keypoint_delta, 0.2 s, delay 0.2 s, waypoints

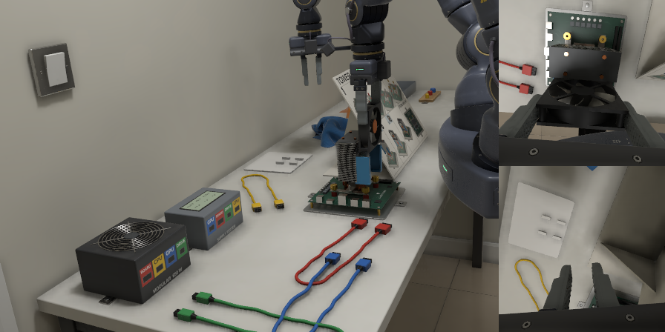R 149 258 1515, 0 100 0, 100 0 -6, 24. L 238 288 1195, 0 100 0, 48 0 88, 92. Base. Camera 500, -3 31 95, 100 10 0

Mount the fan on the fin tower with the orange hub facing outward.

R499500500501500500501500500 L495508503499500494505500502 B500500500
